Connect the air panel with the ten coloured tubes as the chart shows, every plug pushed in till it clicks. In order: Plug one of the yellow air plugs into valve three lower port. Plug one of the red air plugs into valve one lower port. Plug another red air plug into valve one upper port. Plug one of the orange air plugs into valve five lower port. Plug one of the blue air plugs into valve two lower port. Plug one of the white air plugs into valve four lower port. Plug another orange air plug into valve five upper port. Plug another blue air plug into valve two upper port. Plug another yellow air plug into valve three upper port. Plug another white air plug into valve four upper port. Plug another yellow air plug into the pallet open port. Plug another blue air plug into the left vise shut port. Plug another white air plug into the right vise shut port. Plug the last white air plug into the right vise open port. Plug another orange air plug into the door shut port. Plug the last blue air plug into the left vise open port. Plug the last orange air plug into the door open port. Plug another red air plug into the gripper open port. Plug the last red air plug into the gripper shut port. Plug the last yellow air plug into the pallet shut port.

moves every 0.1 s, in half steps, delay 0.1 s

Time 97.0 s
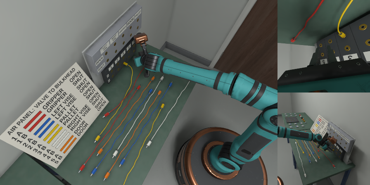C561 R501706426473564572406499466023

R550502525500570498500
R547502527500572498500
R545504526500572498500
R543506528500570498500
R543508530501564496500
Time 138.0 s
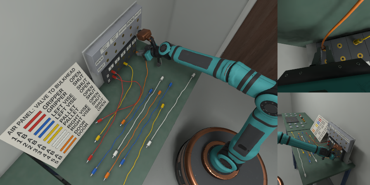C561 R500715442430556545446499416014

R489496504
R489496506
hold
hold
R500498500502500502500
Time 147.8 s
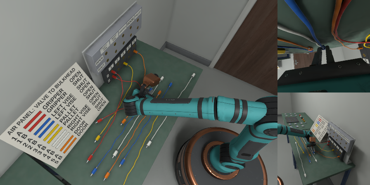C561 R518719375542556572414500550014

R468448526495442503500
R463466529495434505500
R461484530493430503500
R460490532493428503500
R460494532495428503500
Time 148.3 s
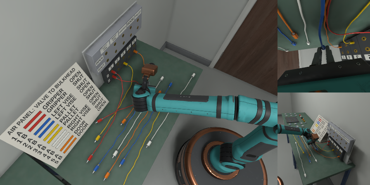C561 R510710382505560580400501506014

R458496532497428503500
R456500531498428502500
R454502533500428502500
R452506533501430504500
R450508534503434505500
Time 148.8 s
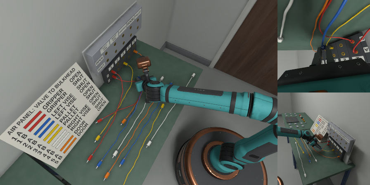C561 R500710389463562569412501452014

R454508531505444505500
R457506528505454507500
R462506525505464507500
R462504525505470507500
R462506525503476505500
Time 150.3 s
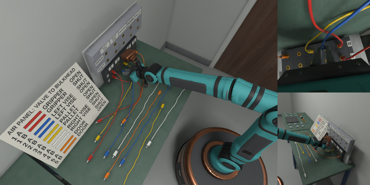C561 R479715403430556544447500415014

hold
hold
R501496496
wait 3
R493498505502498500500
R483496511
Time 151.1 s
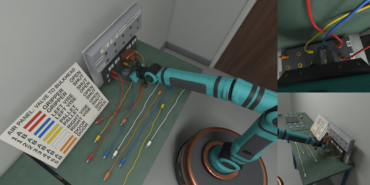C561 R479715402429555544447500415014

R479496514
R483496511
R488498508
R493498505
hold
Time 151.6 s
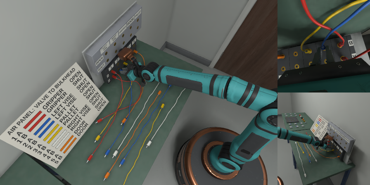C561 R475715405429555544448500415014

hold
R493498505
R488498508
R483498511
R485498511
R483498511502500502500
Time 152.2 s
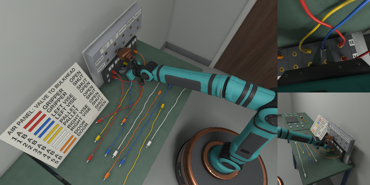C561 R473715406430556544448500415014

R483498511
hold
hold
R493496505
R498498502
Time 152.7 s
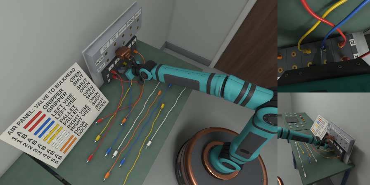C561 R473715406430557543448500415014

R500496500
hold
hold
R502496498500500500500
hold
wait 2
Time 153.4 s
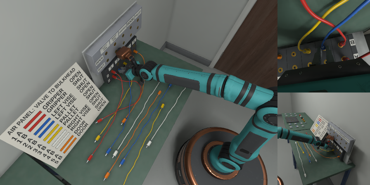C561 R473715406429556544448500415014

R502496498500500500510
R502496498500500500509
hold
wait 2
R505486497502500502500
R512472492
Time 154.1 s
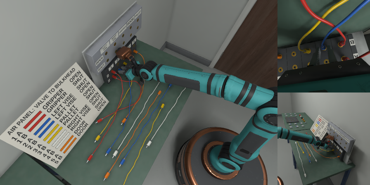C561 R473714406429556544448500415023

R523462489500506500500
R534464485498514498500
R540474484497522497500
R544482485495526495500
R548486488495530495500
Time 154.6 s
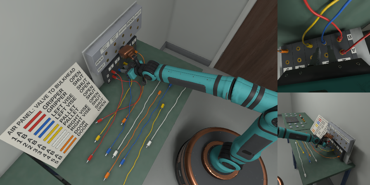C561 R479708403434557549440500420023

R554490487495536495500
R565492483495546495500
R574490479493556494500
R581492477495564495500
R583494477495570497500
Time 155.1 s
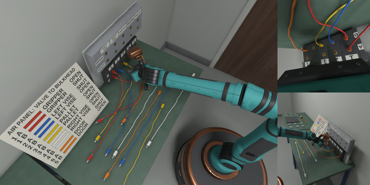C561 R493706399456562565417499444023

R583498477497572497500
R581500477498572498500
R581502477498570498500
R579504476498570498500
R580504478498572498500
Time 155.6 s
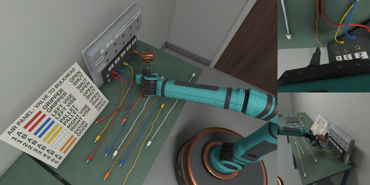C561 R511706394496563577400499496023

R578506480501570496500
R577508486501566496500
R573512493501560496500
R568518507498550498500
R560520515498538498500
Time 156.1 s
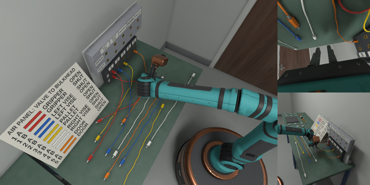C561 R528708391535562570411499545023

R545520520498524498500
R531516519
hold
hold
hold
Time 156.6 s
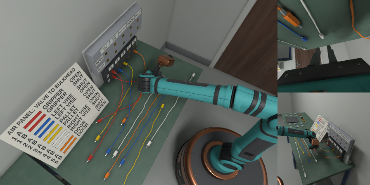C561 R536712395545562564418500557023

hold
hold
hold
R502500500
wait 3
R507514508504496499500
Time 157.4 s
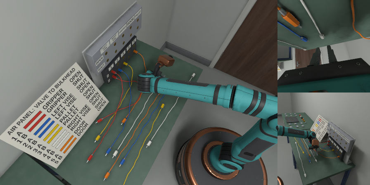C561 R536712395545562564418501557023

R510534512509492496500
R511550515511488494500
R510552512510488494500
R509542508507492495500
R505530503
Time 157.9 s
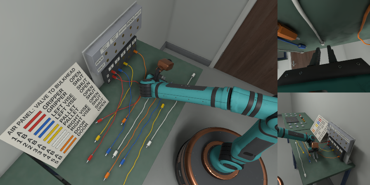C561 R537722398543556571414500551023

R504516501
R502506500500500502477
hold
hold
hold
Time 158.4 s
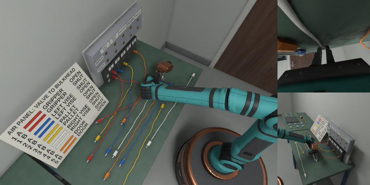C561 R537724398542556571414500551014

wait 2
R500470500500496500500
R495444503500490500500
R485426513498472502500
R475430523495454503500
R467448532493440505500
R460466532493432505500
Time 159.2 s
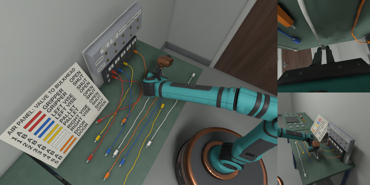C561 R534713401528558577406501533014

R458482534491430504500
R456490535493428503500
R453494537493428503500
R451498537495428503500
R452500535497432503500
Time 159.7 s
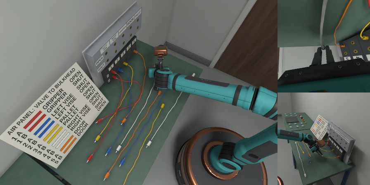C561 R524710409484564576402500479014

R452502533500436502500
R454504531502444502500
R459504530503452505500
R462504526505460505500
R464504523505464505500
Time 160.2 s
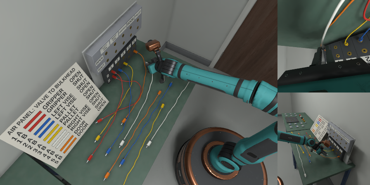C561 R513711417452563561421499439014

R464506523505468505500
R464506523507472506500
R462506525507476506500
R458508524505478505500
R455508527505482505500
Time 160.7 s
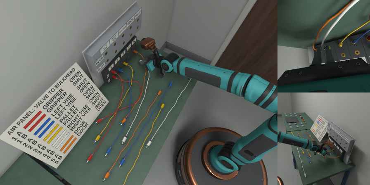C561 R504713422437559551437500422014

R453508527503486505500
R460506524
R470502516502496502500
R484500509
hold
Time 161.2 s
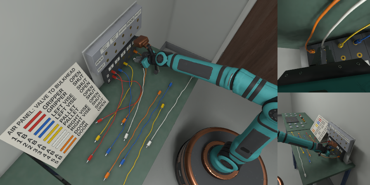C561 R495715428432556546444500417014

hold
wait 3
R500496498
hold
R501496496
hold
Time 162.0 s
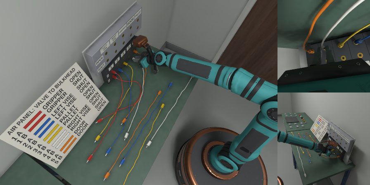C561 R495715428432556547444500417014

hold
hold
R490496506500498500500
R481496512500496500500
R477498513500496500500
R481498510
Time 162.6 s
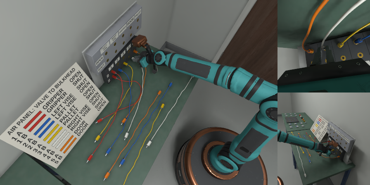C561 R492715430431556545445500417014

R489496506503498503500
R487494505505500507500
hold
hold
hold
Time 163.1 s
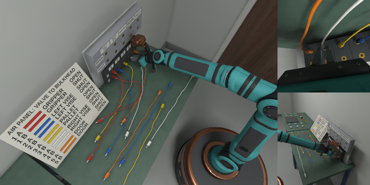C561 R492715430430555545445500416014

R498496500502500502500
R507498495500500500500
R508496493500500498500
R506496491499502496500
R501494494
R498496498
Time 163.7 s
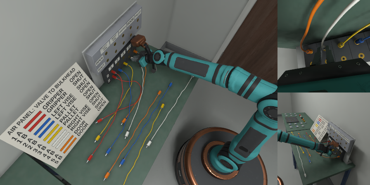C561 R492715429431556546445500417014

R493496503
R490496506
R490496506502500502500
R493498505503500505500
R495498503503500505500
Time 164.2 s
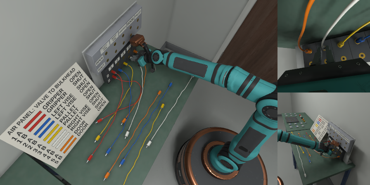C561 R490714430431556546445500417014

hold
hold
hold
hold
R495496503
R490498506
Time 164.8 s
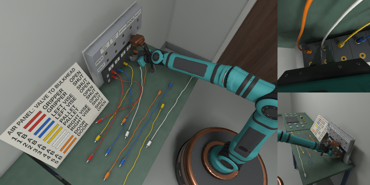C561 R490715431430555546445500417014

R486498509
R481498510
R479498512
R481498510
R484496509
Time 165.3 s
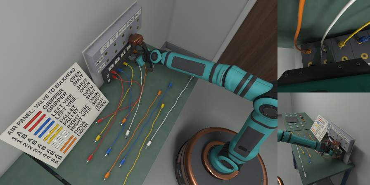C561 R488715432431556546445500417014

hold
R491496504
R496498501
R498498500
hold
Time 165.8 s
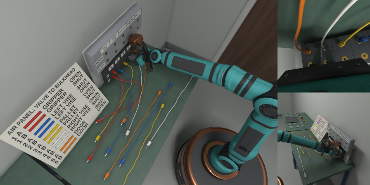C561 R488715432431555546445500417014

hold
R500496498500500500500
hold
hold
hold
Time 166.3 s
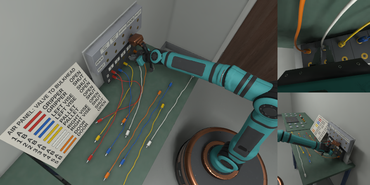C561 R488715432431556546445500417014

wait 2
R502496498
hold
R502496498500500500510
R502496498500500500509
hold
R503488497502500502500
